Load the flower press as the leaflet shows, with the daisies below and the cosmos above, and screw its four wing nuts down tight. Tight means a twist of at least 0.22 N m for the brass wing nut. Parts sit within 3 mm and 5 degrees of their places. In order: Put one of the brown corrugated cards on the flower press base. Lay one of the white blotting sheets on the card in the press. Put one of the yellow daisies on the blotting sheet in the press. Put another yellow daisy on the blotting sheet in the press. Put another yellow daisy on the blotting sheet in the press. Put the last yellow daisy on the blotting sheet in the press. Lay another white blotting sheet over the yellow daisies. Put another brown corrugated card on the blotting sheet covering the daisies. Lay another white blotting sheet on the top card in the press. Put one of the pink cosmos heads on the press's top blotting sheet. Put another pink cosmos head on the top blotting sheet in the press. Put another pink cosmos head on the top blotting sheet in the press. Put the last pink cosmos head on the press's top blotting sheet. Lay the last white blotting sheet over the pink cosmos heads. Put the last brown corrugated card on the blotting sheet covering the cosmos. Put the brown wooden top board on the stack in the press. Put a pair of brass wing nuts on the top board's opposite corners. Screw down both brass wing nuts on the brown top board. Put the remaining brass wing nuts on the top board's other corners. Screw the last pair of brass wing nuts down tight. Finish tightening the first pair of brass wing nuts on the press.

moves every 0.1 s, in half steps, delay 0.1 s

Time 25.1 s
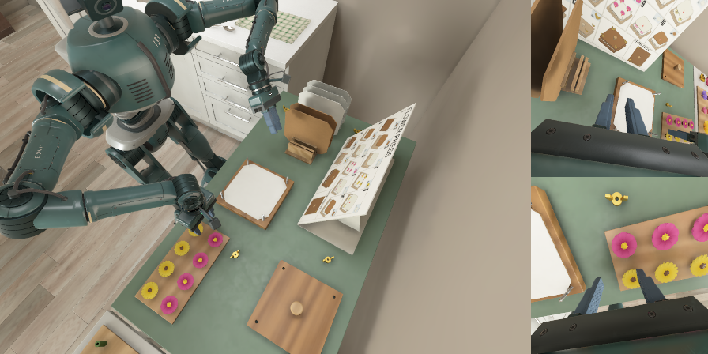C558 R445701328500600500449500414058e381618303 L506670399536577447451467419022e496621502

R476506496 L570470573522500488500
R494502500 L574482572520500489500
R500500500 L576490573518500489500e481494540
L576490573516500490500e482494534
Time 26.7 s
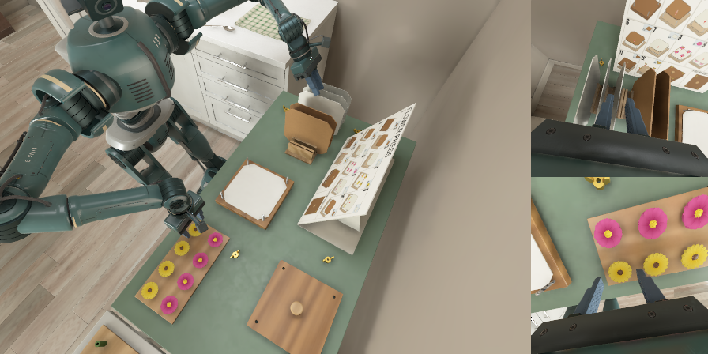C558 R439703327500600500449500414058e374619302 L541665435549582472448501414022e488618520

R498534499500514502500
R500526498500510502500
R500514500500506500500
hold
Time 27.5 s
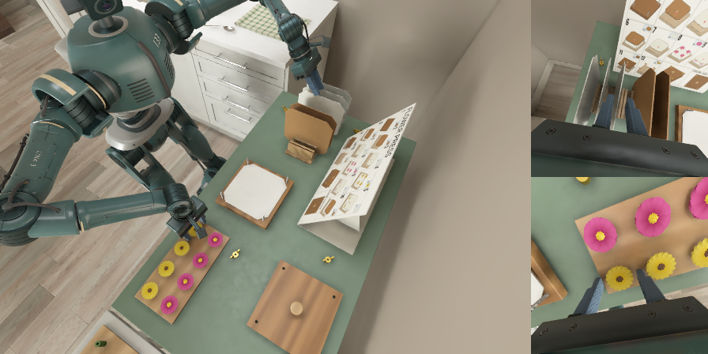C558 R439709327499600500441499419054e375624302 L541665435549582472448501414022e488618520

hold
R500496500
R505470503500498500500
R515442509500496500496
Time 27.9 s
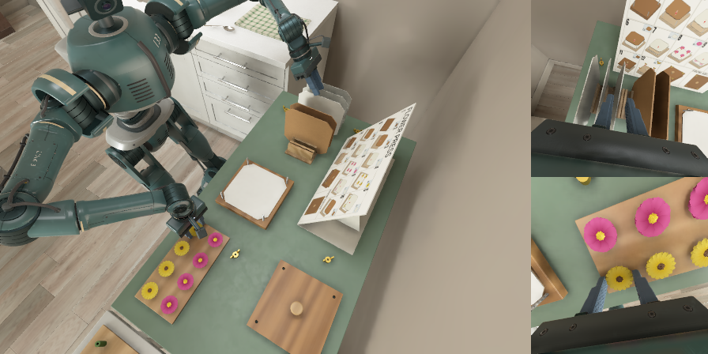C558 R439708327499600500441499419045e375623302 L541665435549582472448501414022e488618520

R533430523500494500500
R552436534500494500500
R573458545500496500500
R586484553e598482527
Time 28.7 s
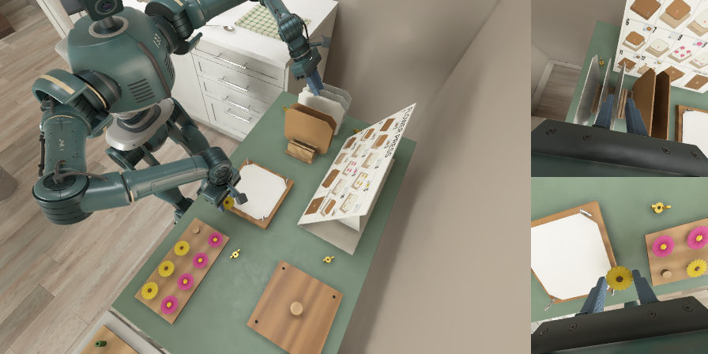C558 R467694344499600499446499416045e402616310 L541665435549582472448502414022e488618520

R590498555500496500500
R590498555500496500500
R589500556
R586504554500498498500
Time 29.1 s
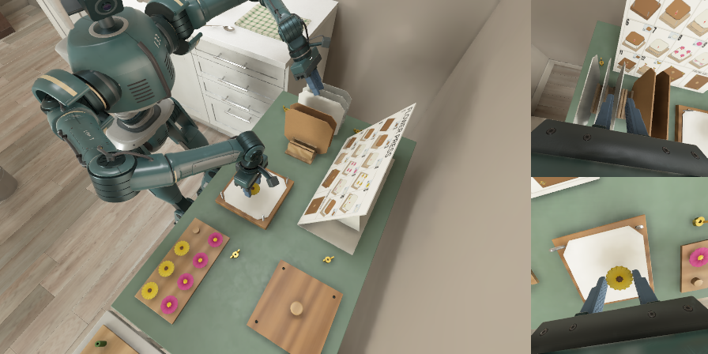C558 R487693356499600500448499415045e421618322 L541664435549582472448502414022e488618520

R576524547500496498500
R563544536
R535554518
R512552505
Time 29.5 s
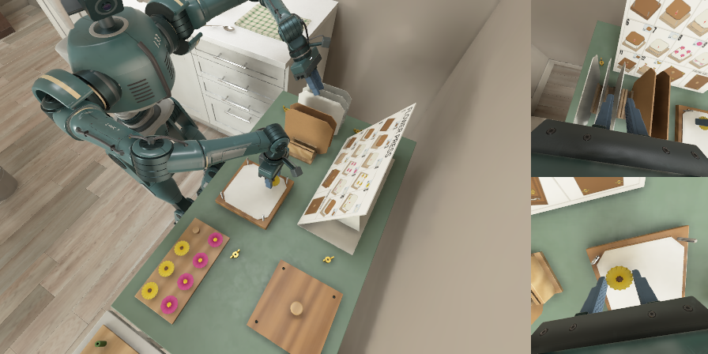C558 R502700365499600500449499414045e434625337 L541665435549582472448501414022e488618520

R501534498
hold
R500500498
hold
hold
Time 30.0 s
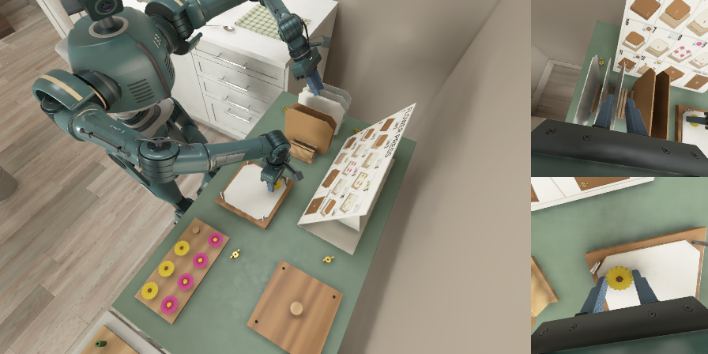C558 R502705365500600499449499414045e436629340 L541664435549582472448501414022e488618520

hold
R500508500
R500514500500500500513
hold
R500504498
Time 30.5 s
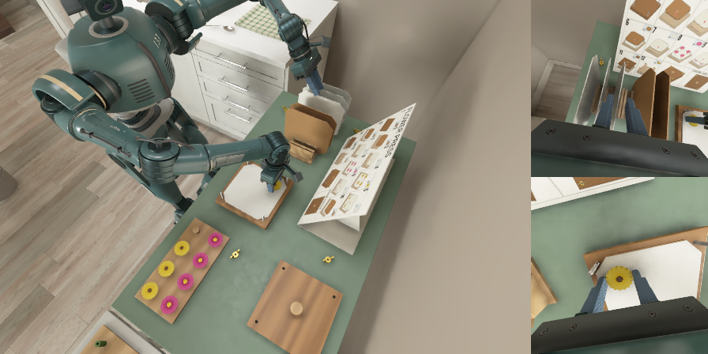C558 R502707365500600499449499414047e436630340 L541665435549582472448501414022e488619520

hold
R500496500
R500470500
R498442499
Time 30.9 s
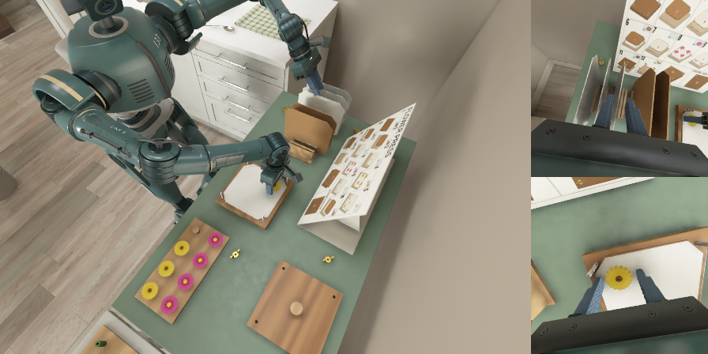C558 R502707365500600499449499414058e436630340 L541665435549582472448501414022e488619520

R480430485e478448471
R459438469
R438466452
R423492441
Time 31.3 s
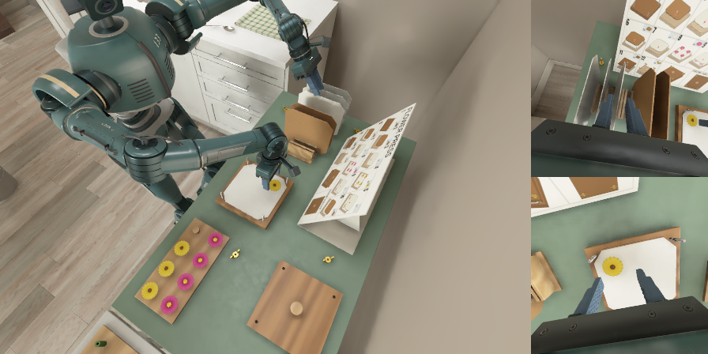C558 R498694362500600499449499414058e431621334 L541664435549582472448501414022e488618520

R416504437
R416504437
R416504437
R415504435
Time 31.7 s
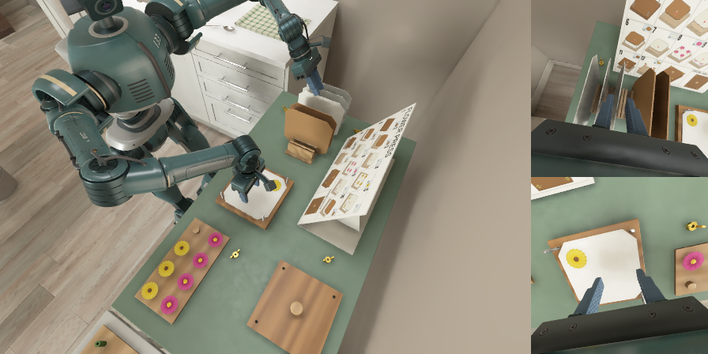C558 R481693349500600500449500414058e416618318 L541665435549582472448501414022e488618520

R415506435e413496452
R416506437e411498459
R418504438e406500464
R418504436e401506469
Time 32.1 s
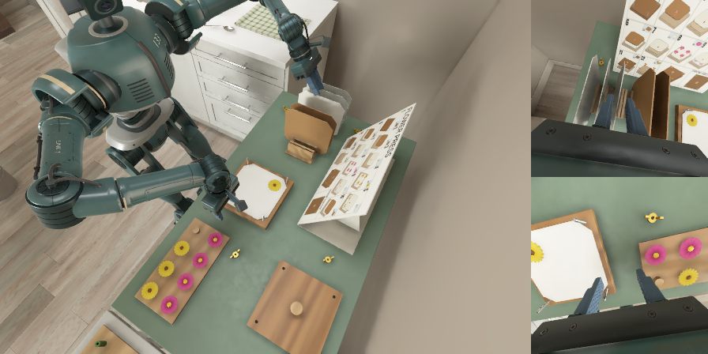C558 R462694336500600500449500414058e396617307 L541664435549582472448501414022e488618520

R418502436e403508477
R416506437e401510484
R418516438
R426528445
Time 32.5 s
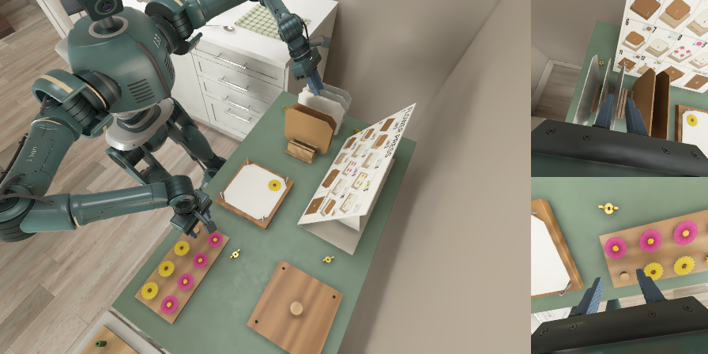C558 R444695322500600500449500414058e374619302 L541665435549582472448501414022e488619520

R444536459
R464536472
R482522486
R495508495
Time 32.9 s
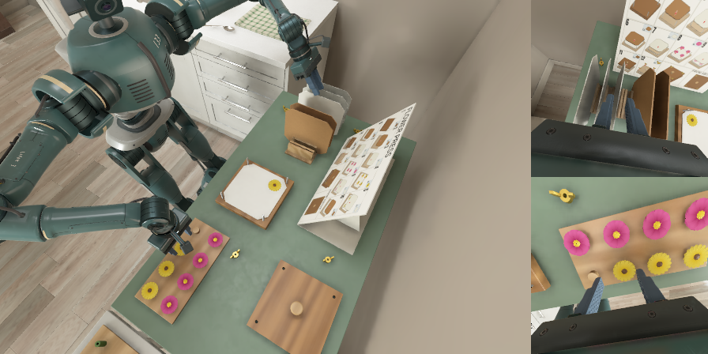C558 R431702313499600500449500414058e361624302 L541664435549582472448501414022e488619520

hold
hold
R500514498500492500500
R500528498500484500500
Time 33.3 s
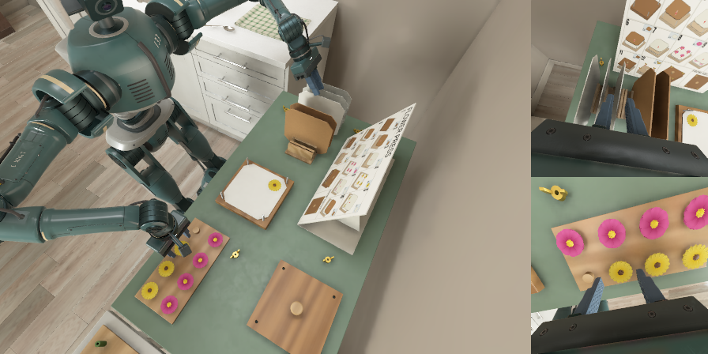C558 R430703312499600500449499414058e360624302 L541664435549582472448501414022e488619520

R498532499498482500500
R498526500498486499500
R498516500500492498500
hold
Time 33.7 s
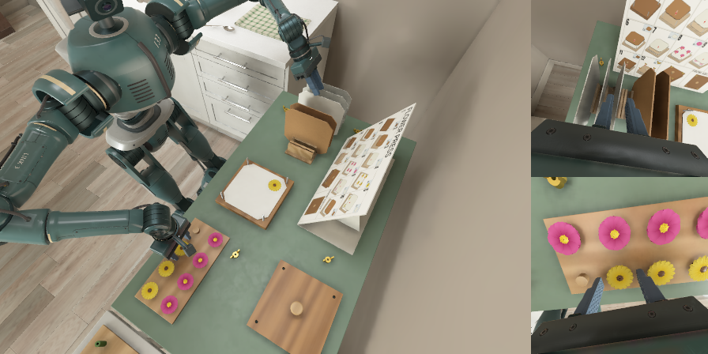C558 R430709312499600499460499409058e361626302 L541665435549582472448501414022e488619520

hold
R500500500500500500484
hold
hold
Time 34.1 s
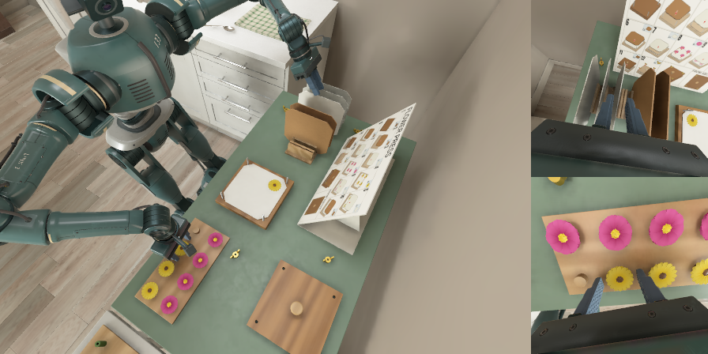C558 R430709312500600499461499408058e361626302 L541665435549582472448501414022e488619520

hold
R500496500
R503470505500502502500
R509444512500504502496
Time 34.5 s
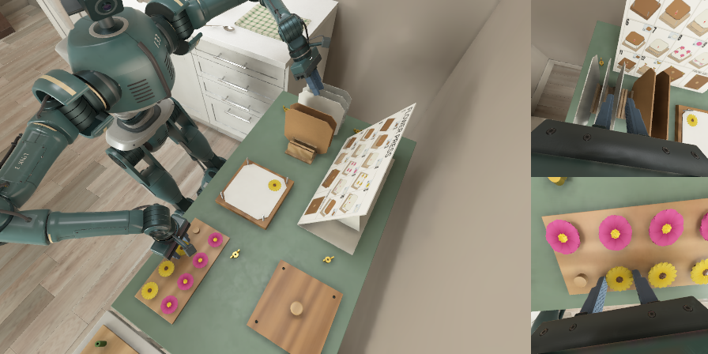C558 R430709312500600499461499408045e361626302 L541665435549582472448501414022e488619520

R522430529500506500500e515476500
R535434549500506500500e533468500
R552458565500504500500
R559484576502504501500
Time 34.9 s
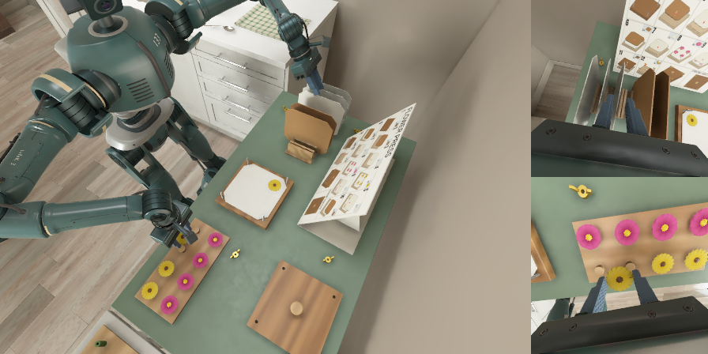C558 R434696318500600499457499410045e364621302 L541664435549582472448501414022e488618520

R562496581502504501500
R562498583500504500500
R564498583500504498500
R564500583e594488530
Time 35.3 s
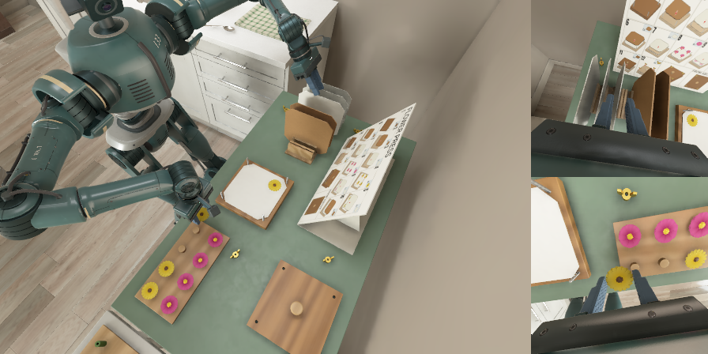C558 R448694335499600499454499411045e384618304 L541664435549582472448502414022e488619520

R564500583502502500500e592486536
R564500581502504500500
R562500583
R562498583500504498500
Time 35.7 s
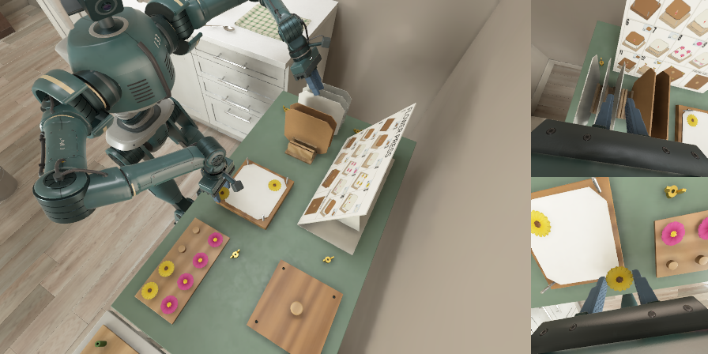C558 R462693353499600500452499412045e405616311 L541665435549582472448502414022e488619520

R562498583
R561504579
R555524569502502500500
R542544553
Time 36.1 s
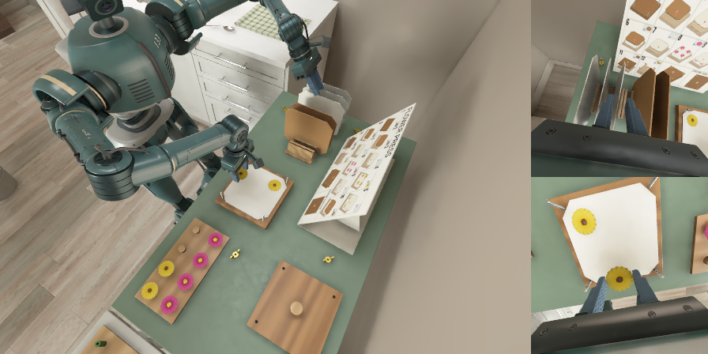C558 R476694371500600499451499413045e422617324 L541664435549582472448501414022e488619520

R524554529500502498500e531528531
R506552509e514518515
R500532498e502514501
Re500508498
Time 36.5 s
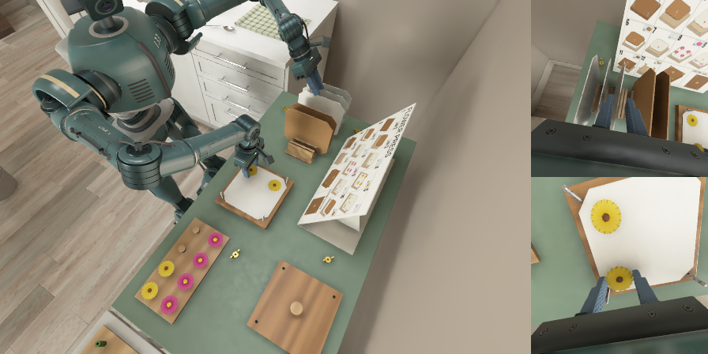C558 R482704378500600499449499414045e430623331 L541664435549582472448501414022e488618520

R500500498
hold
R500502500
R500508500
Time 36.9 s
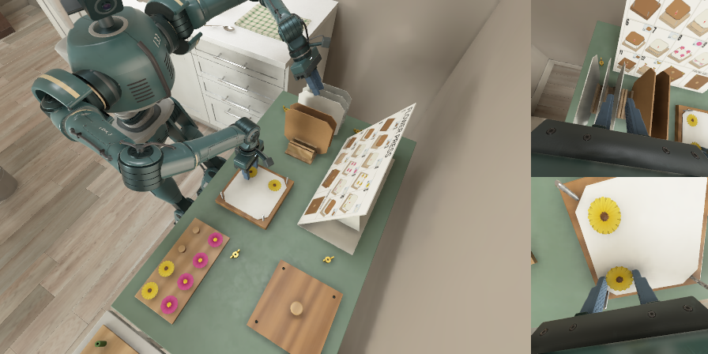C558 R482705378500600500449500414045e430624331 L541665435549582472448501414022e488618520

R500514500500500500513
R500510500
hold
hold
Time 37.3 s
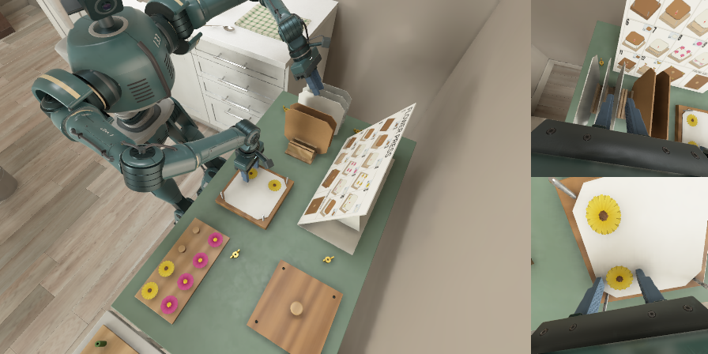C558 R482707378500600499449500414058e430625331 L541665435549582472448501414022e488618520

R500496500
R500470500
R497442497
R484430479
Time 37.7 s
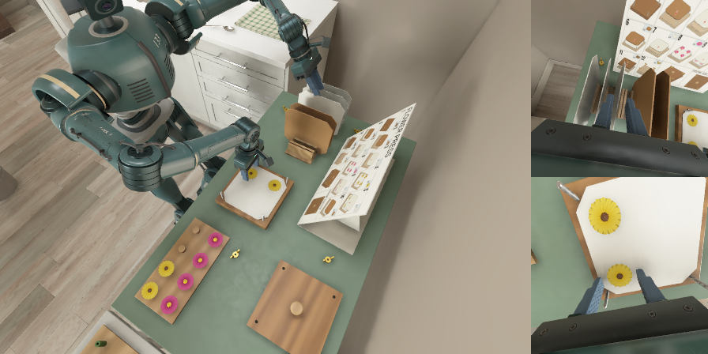C558 R482703378500600500449500414058e430624331 L542665435549582472448501414022e488618520

R471438460
R455466437
R443492422e431484439
R437502415
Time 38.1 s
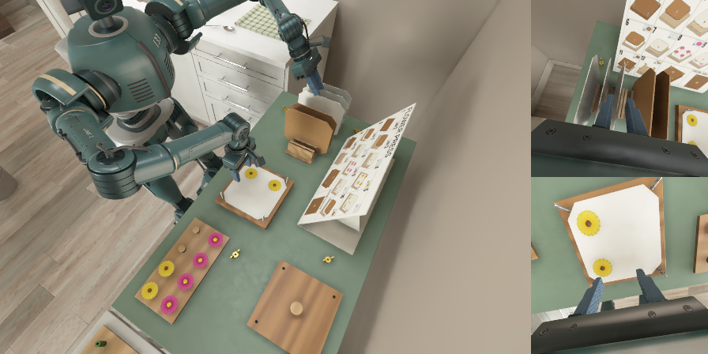C558 R474693368500600500449500414058e421617323 L541665435549582472448501414022e488618520

R437504415
R438504417
R438504417
R437504415
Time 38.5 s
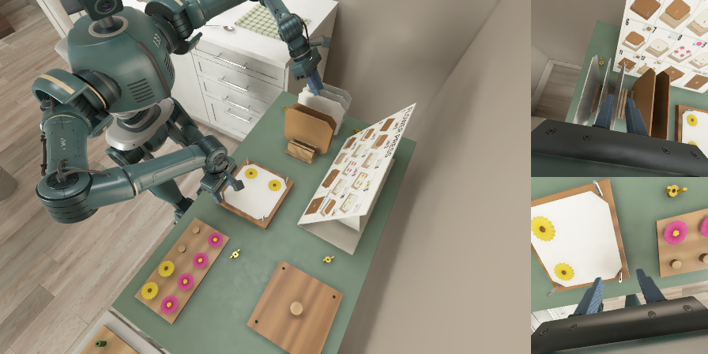C558 R460693349500600500449500414058e403616311 L541665435549582472448501414022e488618520

R439504414e410502469
R439504414
R439502416
R438504417
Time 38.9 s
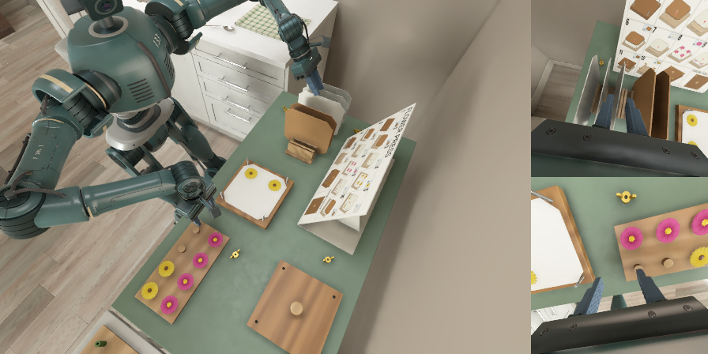C558 R447694331500600500449500414058e383618304 L541665435549582472448501414022e488618520

R438504417
R439504414
R439506414
R440516418
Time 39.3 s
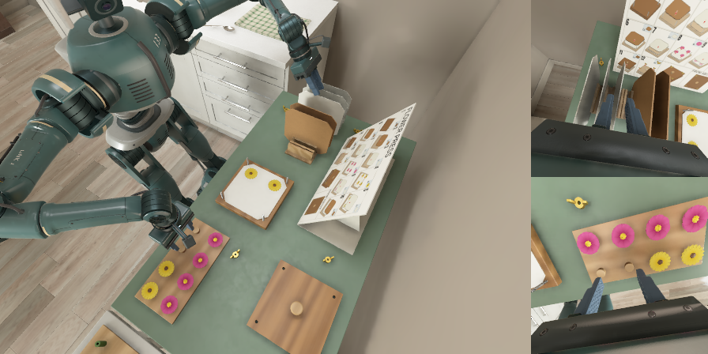C558 R433695313500600500449500414058e363622302 L541664435549582472448501414022e488618520

R443526424
R459534442
R474536463
R487522483
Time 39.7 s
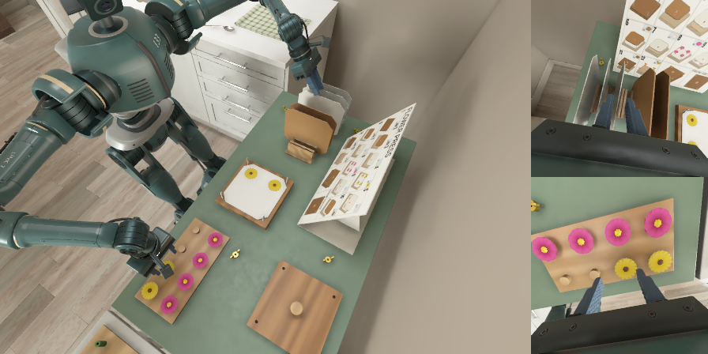C558 R422701299499600500449500414058e350626304 L541664435549582472448501414022e488618520

R496508493
hold
hold
hold
hold
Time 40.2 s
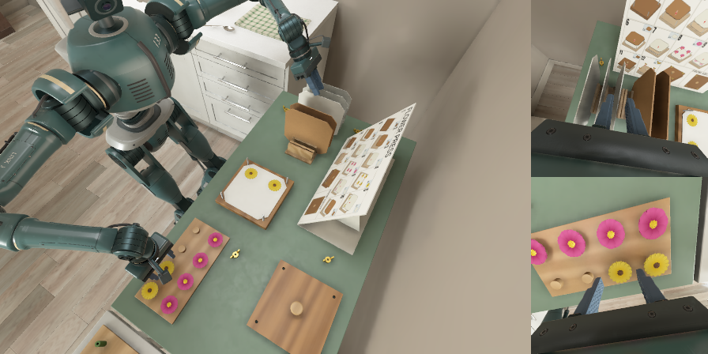C558 R421703297499600500449499414058e349627304 L541664435549582472448501414022e488618520

R500500502
hold
R500500502
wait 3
R500514498500494500500
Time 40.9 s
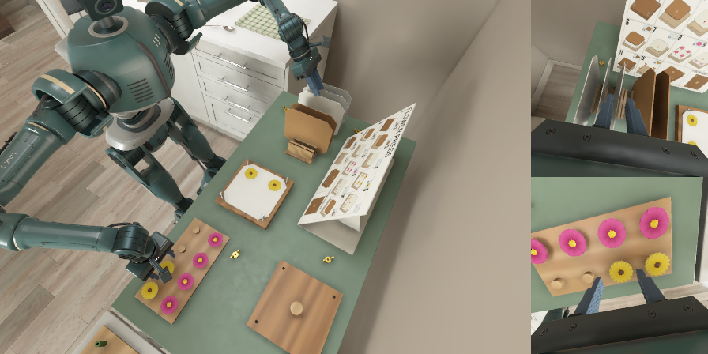C558 R421703298499600500449499414058e350627304 L541664435549582472448501414022e488618520

R500526498500488500500e508498500
R498530499498486500500e508498498
R500524500498488500500e508500498
R498514500500492500500e502502500
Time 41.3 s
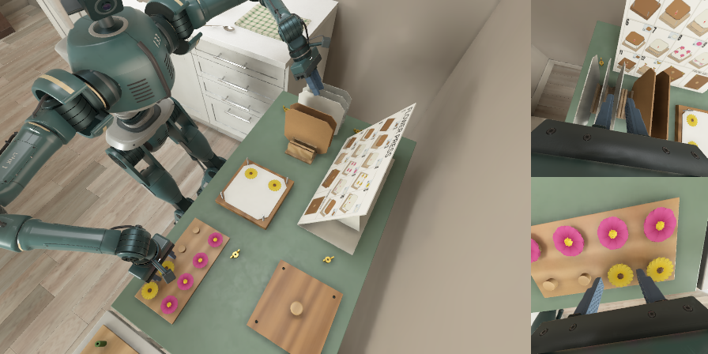C558 R421707297499600499455499410058e351627304 L541664435549582472448501414022e488618520

Re498500500
hold
R500500500500500500484
hold
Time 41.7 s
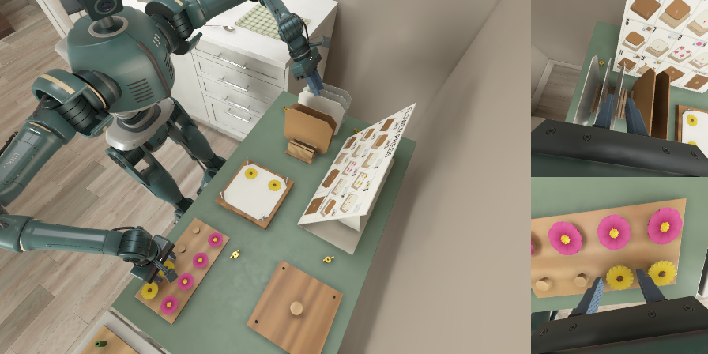C558 R420709297499600499459499409058e351627303 L541664435549582472448501414022e488618520

hold
hold
R502496501
R505470505500502500496
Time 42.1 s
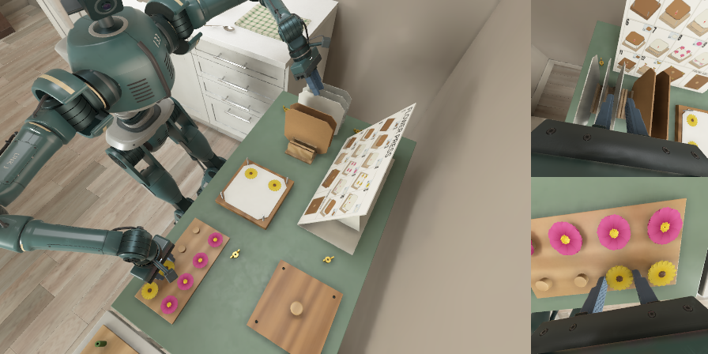C558 R420709297499600499459499409045e351627303 L541665435549582472448501414022e488618520

R513444509500504500500
R530432521500504500500
R550434535500504502500
R568458549502504501500
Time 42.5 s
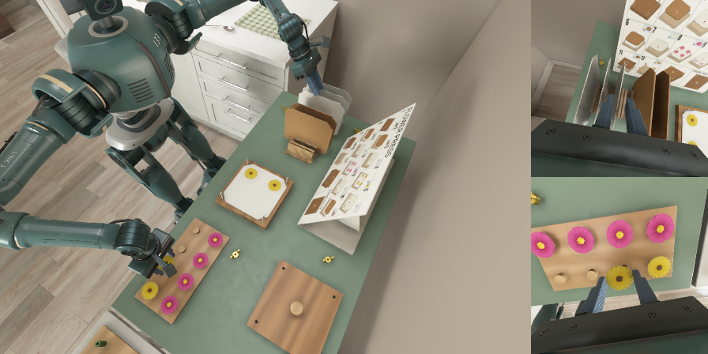C558 R424699299500600499457499410045e352625303 L541664435549582472448501414022e488618520

R581484558502504500500e583470493
R584498561
R585498559500502500500
R584500561500504500500
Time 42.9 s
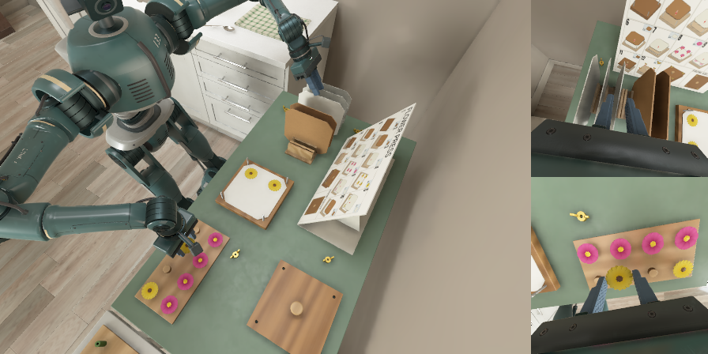C558 R441693311499600499454499411045e369620302 L541665435549582472448502414022e488618520

R586500561
R584500561500502498500
R586498561501502498500e592492530
R585498559e592494536
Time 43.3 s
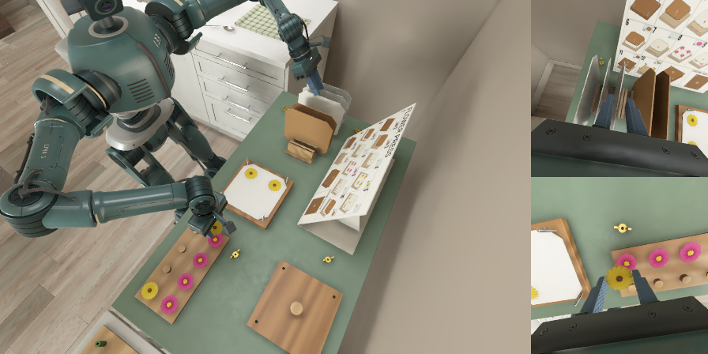C558 R459693324499600499452499412045e390618305 L541664435549582472448502414022e488618520

R585498559500502500500e587498542
R584500561500504500500e587504548
R583504559500504498500
R571524550
